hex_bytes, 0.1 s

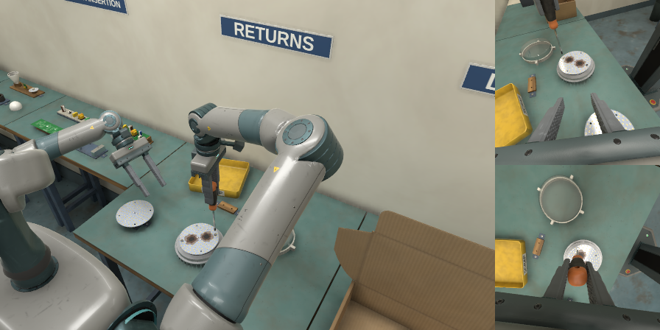R -112 746 777, -1 100 0, -34 0 -94, 32. L -323 833 905, 53 71 -47, -67 0 -74, 56. Base. Camera 968, -1 63 78, 100 1 0

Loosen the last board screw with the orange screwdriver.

801809838800800800FFF8008008008008008008F5800800800
